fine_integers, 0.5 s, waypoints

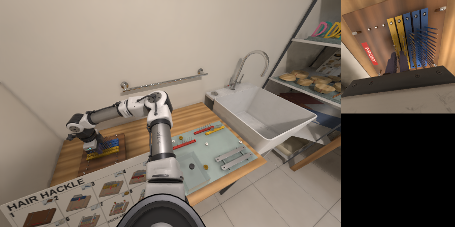R 659 311 841, 1 0 -100, 99 16 1, 10. Base. Camera 253 -15 1418, 74 -14 -66, -18 -98 0
65868,31077,84091,20357,23881,75,974,0,0,0

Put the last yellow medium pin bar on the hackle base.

66158,28156,88289,20303,24023,49,987,-8,-11,0
